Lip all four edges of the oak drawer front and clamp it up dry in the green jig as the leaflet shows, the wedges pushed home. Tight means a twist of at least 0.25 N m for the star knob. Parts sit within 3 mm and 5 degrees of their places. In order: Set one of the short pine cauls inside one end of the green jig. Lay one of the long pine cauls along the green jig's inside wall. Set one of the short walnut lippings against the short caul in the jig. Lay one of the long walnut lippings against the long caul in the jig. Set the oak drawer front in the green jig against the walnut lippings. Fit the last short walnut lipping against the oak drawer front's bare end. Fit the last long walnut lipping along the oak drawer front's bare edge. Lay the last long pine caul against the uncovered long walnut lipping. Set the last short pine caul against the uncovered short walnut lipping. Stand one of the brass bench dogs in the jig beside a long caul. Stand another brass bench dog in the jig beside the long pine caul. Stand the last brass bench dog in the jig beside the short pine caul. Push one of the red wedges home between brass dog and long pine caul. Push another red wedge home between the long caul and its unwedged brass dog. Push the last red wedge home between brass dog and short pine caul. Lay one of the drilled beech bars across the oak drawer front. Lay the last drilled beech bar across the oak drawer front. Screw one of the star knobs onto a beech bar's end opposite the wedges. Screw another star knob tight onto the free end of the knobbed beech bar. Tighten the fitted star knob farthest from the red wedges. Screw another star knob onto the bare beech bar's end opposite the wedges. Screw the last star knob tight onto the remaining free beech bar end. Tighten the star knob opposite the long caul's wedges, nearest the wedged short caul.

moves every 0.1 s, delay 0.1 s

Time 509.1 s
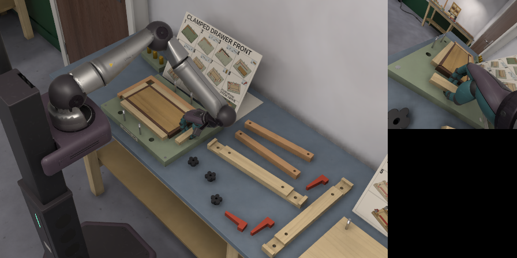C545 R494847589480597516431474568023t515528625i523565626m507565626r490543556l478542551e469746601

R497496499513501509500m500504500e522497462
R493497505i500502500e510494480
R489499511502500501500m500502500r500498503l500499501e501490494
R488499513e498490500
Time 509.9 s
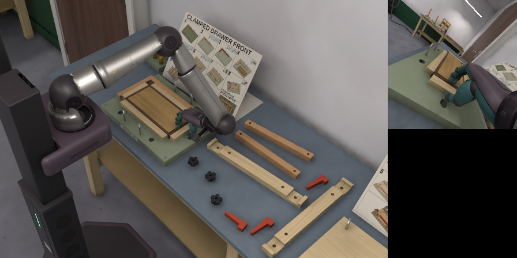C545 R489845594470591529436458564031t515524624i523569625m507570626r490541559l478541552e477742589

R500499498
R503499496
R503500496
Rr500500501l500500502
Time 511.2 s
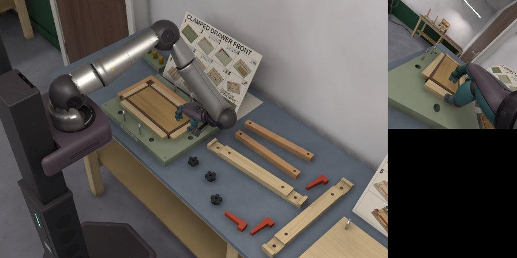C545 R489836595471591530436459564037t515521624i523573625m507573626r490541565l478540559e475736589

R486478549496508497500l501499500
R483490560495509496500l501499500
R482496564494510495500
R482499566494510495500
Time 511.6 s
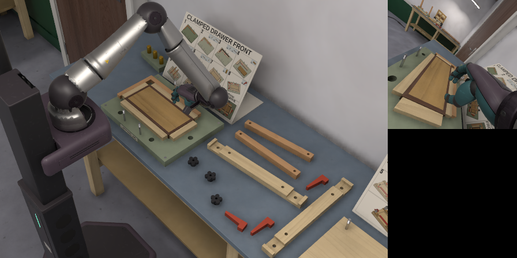C545 R485829612477593527440464572037t515521624i523573625m507573626r490541566l479539559e465724596

R482500566494510495500
R482501566494510496500
R483500566494510496500
R482500566494511496500
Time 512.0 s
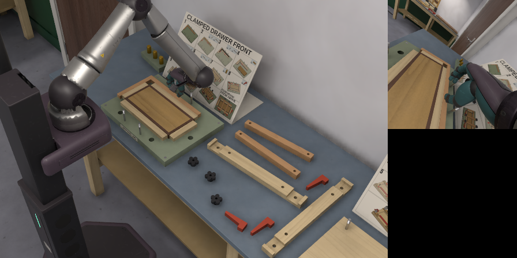C545 R480830635485596522448474581037t515521624i523573625m507573626r490541566l479539559e453719605

R482500566494510496500
R482500565494510496500
R483500566494510496500
R483500566494511496500
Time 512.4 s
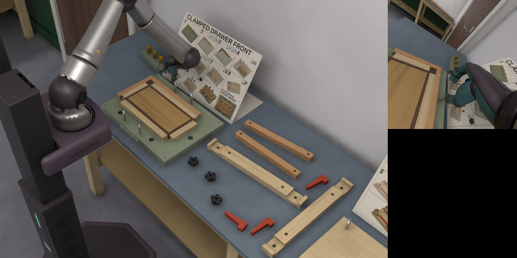C545 R474830658491598515457483589037t515521624i523573625m507573626r490541566l479539559e441717613

R483501566494510496500
R483501565494510497500
R483501565494510497500
R484501565494510497500
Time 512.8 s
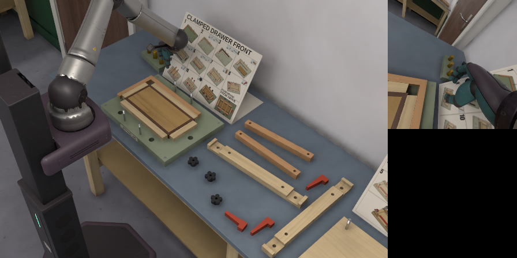C545 R468831681496600508468491594037t515521624i523573625m507573626r490541566l479539559e430719620

R484504562494510497500
R487510549495508498500
R491516533497506499500
R496514516
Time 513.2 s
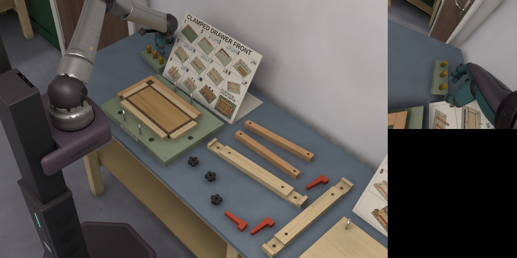C545 R463833701499600501478499598037t515521624i523573625m507573626r490541566l479539559e421727627

hold
hold
hold
hold
hold
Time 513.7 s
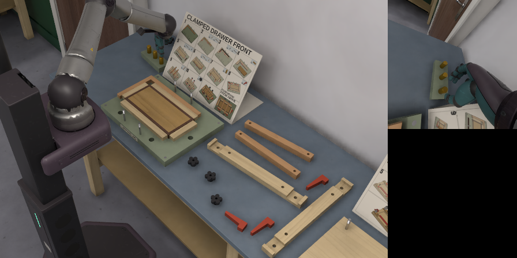C545 R463836704500600500480500598037t515521624i523573625m507573626r490541566l479539559e420732629

hold
R501499497
hold
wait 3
R499505498t500505500i500496500m500494499
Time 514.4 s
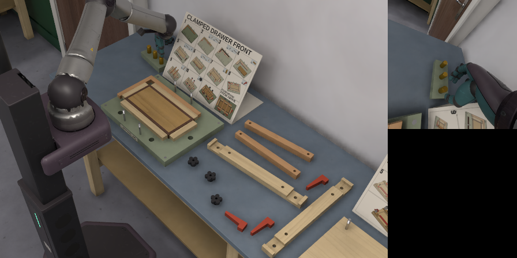C545 R463836703500600500480500598037t515521624i523573625m507573626r490541566l479539559e420732629

R499511498499500499500
R499517498t500505500i500496500m500494500
R499519498t500505500i500496500m500495500
R500517499t500504500i500496500m500495500
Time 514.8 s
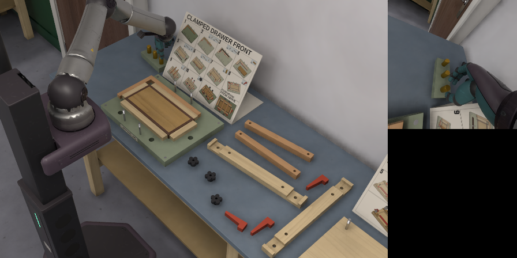C545 R463840703500600499480501598027t515526624i523569625m507566625r490541566l479539559e420734629

R500513498t500505500i500496500m500495500
R500507499t500504500i500496500m500495500
Rt500504500i500496500m500495500
Rt500500499i500496500m499500500
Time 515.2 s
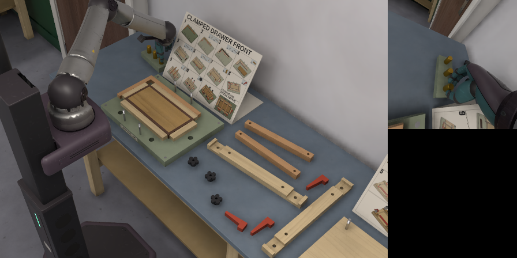C545 R463845703500600499480501598016t515531625i523563625m507561626r490541566l479539559e421737630

Ri500496500
hold
Rt501509498i500498499m500495498
R500499498t502515496i499496498m500492497r500500497l500500498
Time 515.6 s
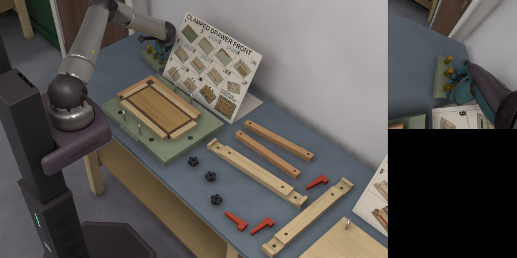C545 R463845703500600499480501598016t515530624i524560626m506561625r490541566l479539559e421738630

Rt501510498i499497499m500495498l501500497
Rt501510498i499495499m500494498r500500497
R500497499t501513496i499494498m500493497r500500497l501501497
R500486499t501514496
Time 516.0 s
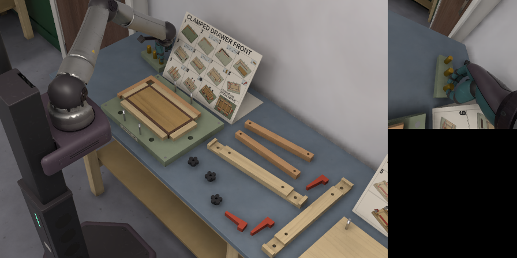C545 R463845703500600499480501598013t515533624i523561625m506560625r490541562l479539557e421738630

R499473497i499493498m500492497r500500497l500500498
R493464486501497500500t501515496r500500497l500500498
R487464472501493500500t501515495i499492497l500500498
R480473456500489500500t501517495i499491497m499490496r500501498l500501498
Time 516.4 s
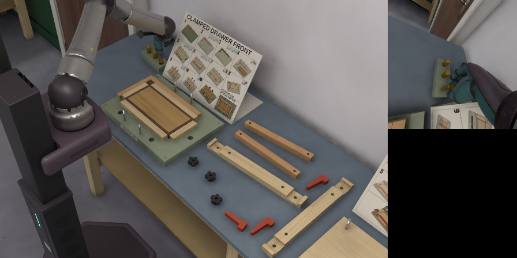C545 R462837701501600500478501598012t515533624i524561625m507560626r490540559l479539553e420732629

R475482446500487500500t502518493m499489495
R472489440499485501500m499490495r499501498l500501499
R471492438500485501500l500501499
R472493437500484501500
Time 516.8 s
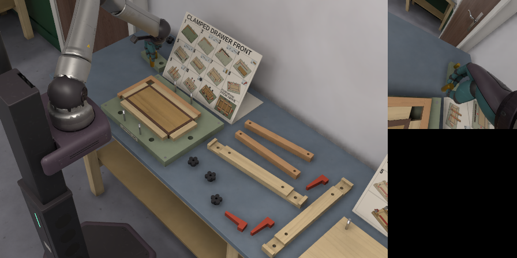C545 R453831683501600500463500593012t516534624i524561625m506559625r490541557l479541552e417718623

R471493436500484500500t501518494i498491496r500502499l500501499e493474483
R471493436499484500500e492476483
R471493437499484500500
R471493437499484500500
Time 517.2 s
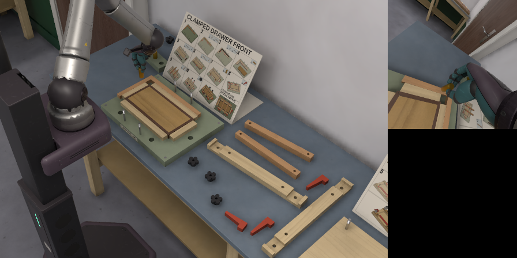C545 R443828662501600500447500585012t516533624i524561625m506559625r490543556l478542551e415707616

R472493437499485500500
R472494437499485501500
R472496438499485501500
R473505441500485501500
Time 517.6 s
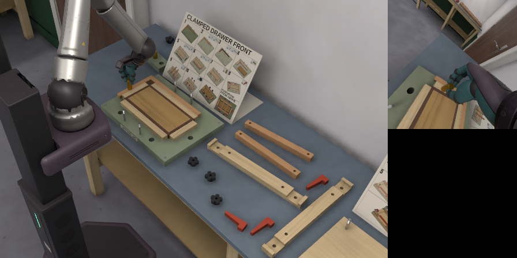C545 R434826641501600500432501574012t516533624i524561625m506559625r490543556l478542551e413699609

R476514447500487500500
R483524461500490500500
R490527476
R495521489
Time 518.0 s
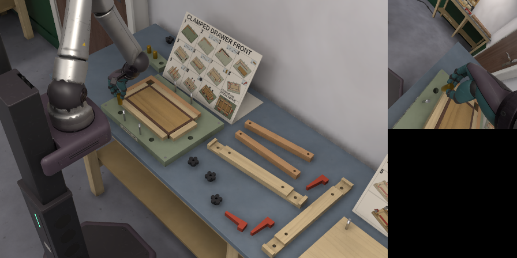C545 R426832624501600500423500563012t516533624i524561625m506559625r490543556l478542551e415698608

hold
R500502497
hold
hold
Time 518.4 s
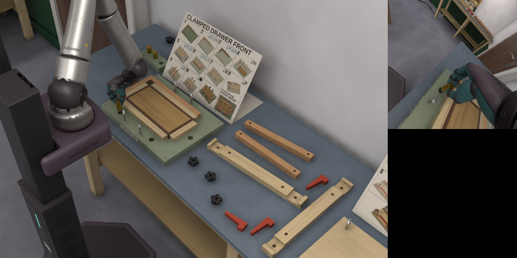C545 R425836623501600500422500562012t516533624i524561625m506559625r490543556l478542551e418702611

hold
R500501499
R500504499
R501506499t500518494i498491497
R501506499e500508507
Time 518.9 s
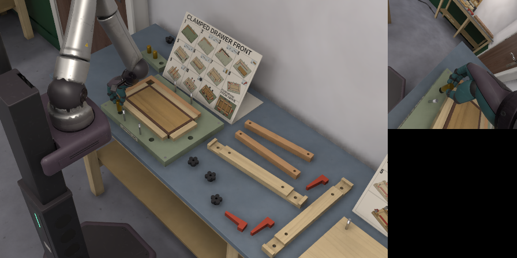C545 R425837623501600500422500562012t516533624i524561625m506559625r490543556l478542551e418703612

R501506499
R500506498
R500506499
R500506498
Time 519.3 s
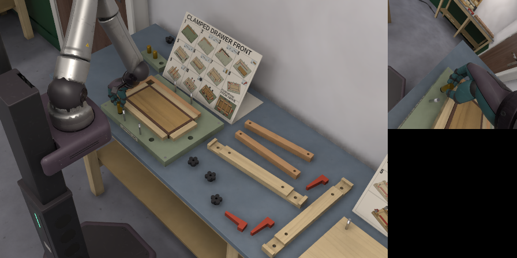C545 R426839623501600500422500562012t515533624i524561625m506559625r490543556l478542551e418706614

R500506499
R500506498
R500506499
R500506498
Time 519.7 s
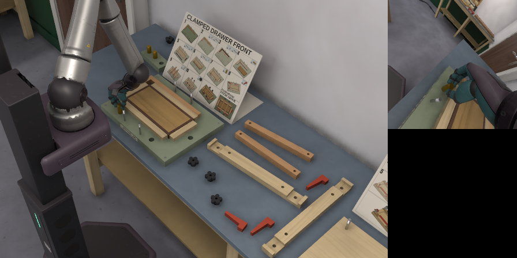C545 R426842623501600500422500562012t515533624i524561625m506559625r490543556l478542551e419708616

R500506499
R500506498
R500507499
R500506498
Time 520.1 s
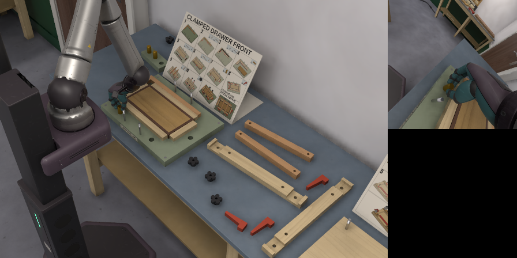C545 R426844623501600500422500562012t515533624i524561625m506559625r490543556l478542551e420710617

R500504499
hold
hold
Rt499513496i499493498m500493497
Rt500504499i500498499m500497499
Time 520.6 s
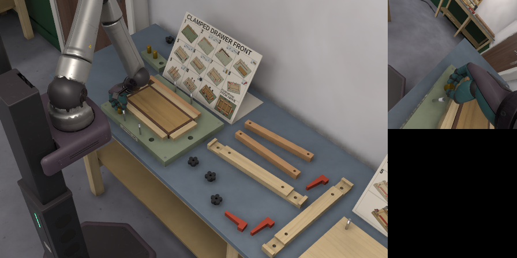C545 R426845623501600500422500562012t515533624i524561625m506559625r490543556l478542551e421712618

Rt500499500i500501500m500501500
Rt500497500i500503500m500503500
Rt500495500i500505500m500505500
R500500498t500488500i500513500m500514500r500498504l500498504
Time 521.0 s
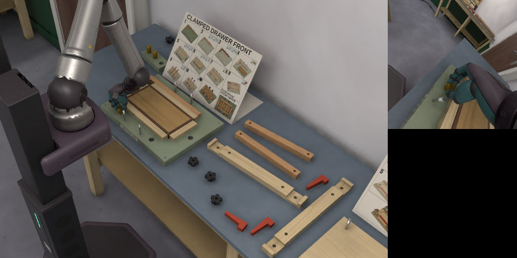C545 R426846623501600500422500562016t515531624i524563625m506561625r490543556l478542551e421712618

Rt500490500i500509500m500512500l500499503
Rt500494500m500507500r500498507l501498505
Rr500500504l501499503
Rm501500500r500500504
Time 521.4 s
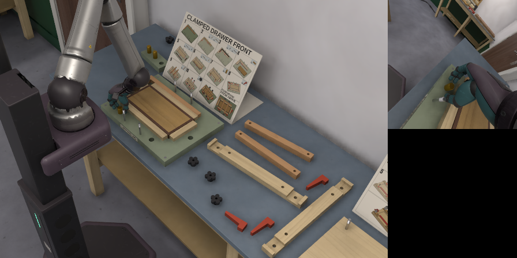C545 R426846623501600500422500562038t515521624i524573625m506573625r490541560l478540554e421712618

R500497500l500500502
R501487503500501500500r500500502
R502477509500504500500r500500502l500500502
R506477527500511500500
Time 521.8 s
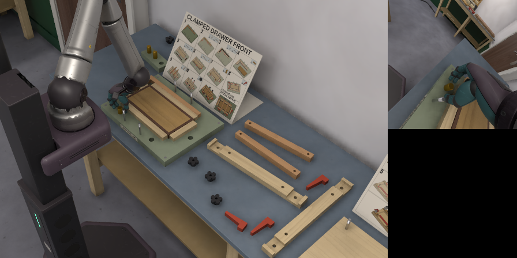C545 R426845623501600500422500563038t515520624i524573625m507573625r490541564l478539558e421711617

R510484545500518500500r500499501l501500501
R514492560500524500500l501500501
R515496565500526500500
R515497566500527500500e488506507
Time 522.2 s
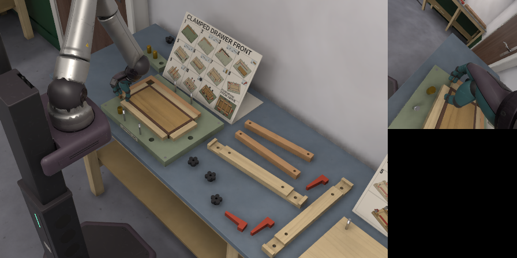C545 R429839636501600499434501576038t515520624i524573625m507573625r490540566l479539559e417706614

R514497565501527500500e487508509
R514497566501527500500
R514497566501527500500
R515497566501527500500
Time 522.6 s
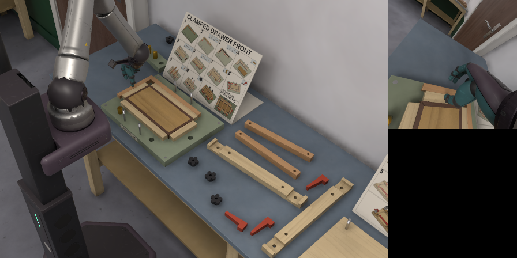C545 R434838660500600499462501592038t515520624i524573625m507573625r490540566l479539559e413708617

R515498566501527500500
R515497566501527499500
R515498565501527499500e492521514
R514497561501525499500e490524515
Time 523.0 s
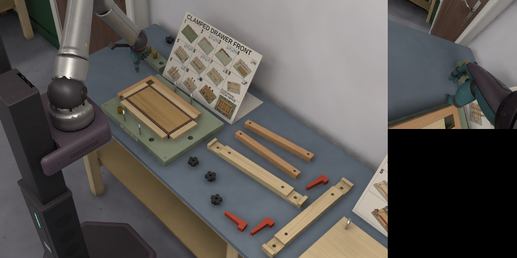C545 R439837683499600499493501600038t515520624i524573625m507573625r490540566l479539559e411712621

R513498557501523500500e479531519
R514498555501522500500e461543523
R514498555501523499500e446559526
R512497554500522499500e446570523
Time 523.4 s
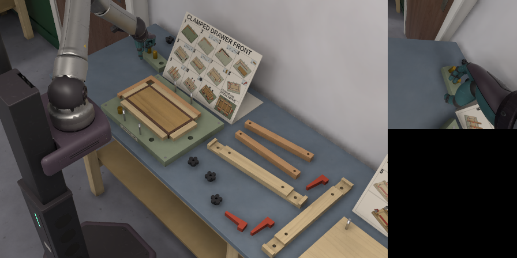C545 R444837704499600500522501598038t515520624i524573625m507573625r490540566l479539559e404722627

R508496548500519499500e461567517
R506497537500515499500
R503499521
R502500508501505499500
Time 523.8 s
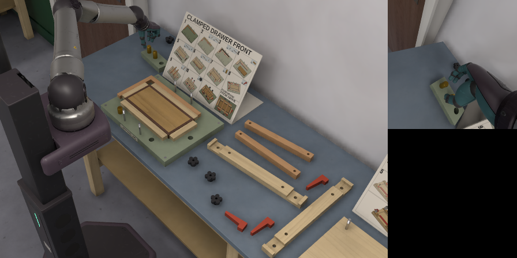C545 R448836721499600499544501590038t515520624i524573625m507573625r490540566l479539559e390744633

hold
hold
hold
R500504499t500505500i500496500m500495500
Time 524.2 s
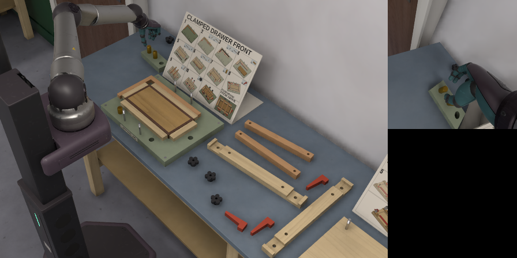C545 R448836724500600500547500588038t515520624i524573625m507573625r490540566l479539559e389748634

R499510499
R499517499m500495500
R500519498t500504500i500497500m500495500
R500517498t500504500i500497500m500495500
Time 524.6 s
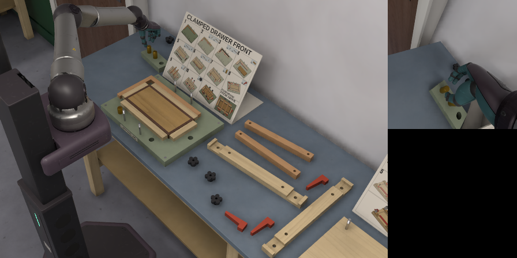C545 R448839724500600500547500588029t515525624i524569625m507569625r490540566l479539559e389750634

R500513498t500504500i500497500m500495500
Rt500504500i500497500m500495500
R500503499t500504500i500497500m500495500
Rt500504500i500497501m500495500
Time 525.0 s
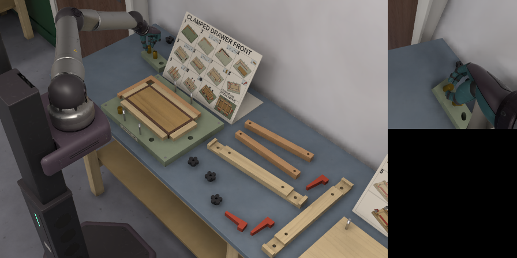C545 R448845724500600500547500588020t515529624i524566625m507562625r490540566l479539559e390753635

Rt500499500i500497501m499500500
R500499498i500495500
Ri500493500
Ri500494500
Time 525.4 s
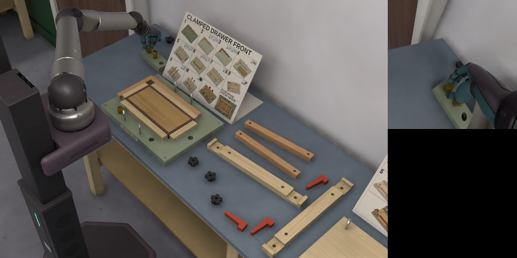C545 R448845724500600500547500588017t515530625i524561626m506561626r490540566l479539559e390753635

Rt500505499i499498499m500498499
Rt501510498i499497498m500495498r500500497l500500498
Rt501510498
Rt501510497i499495498m500495498r500500497l501500497
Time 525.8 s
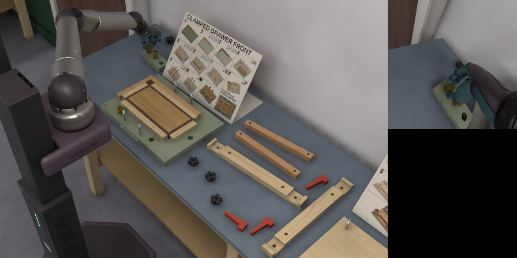C545 R448845724500600500547500588014t515531624i524559626m506560625r490540565l479539559e390753635

Rt501512497i499494498m500494498r500500497
Rt501512496i498493497m500493497r500500497l501500498
Rt501513496r500500497l500500498
Rm500493497r500500497l500500498
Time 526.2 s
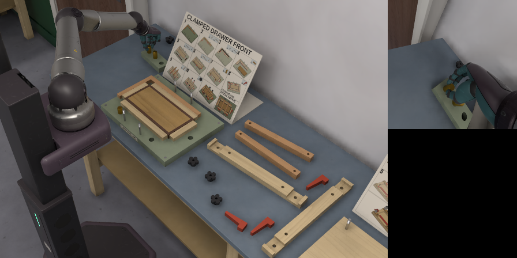C545 R448845724500600500547500588012t515532624i524558625m506560625r490540562l479539556e390753635

Ri499493498l500500498
Rr500501497l500501498
hold
hold
